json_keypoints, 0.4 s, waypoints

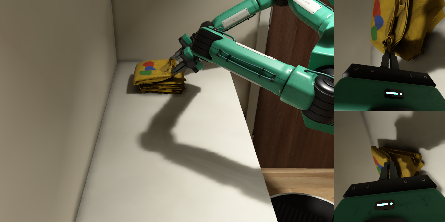R 807 -182 105, 61 46 -64, -55 -33 -76, 4. L 733 -54 107, 70 31 -64, -55 -34 -77, 5. Base. Camera 13 1252 862, 42 -72 -54, -87 -50 -1
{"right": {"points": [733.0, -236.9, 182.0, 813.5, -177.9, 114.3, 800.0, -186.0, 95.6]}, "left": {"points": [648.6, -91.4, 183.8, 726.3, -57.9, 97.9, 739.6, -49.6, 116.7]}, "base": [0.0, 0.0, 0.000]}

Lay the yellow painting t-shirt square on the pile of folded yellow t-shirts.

{"right": {"points": [727.5, -240.0, 168.4, 808.0, -181.1, 100.5, 794.6, -189.1, 82.0]}, "left": {"points": [643.2, -94.5, 169.9, 721.0, -61.0, 84.0, 734.3, -52.7, 102.7]}, "base": [0.0, -0.1, 0.000]}
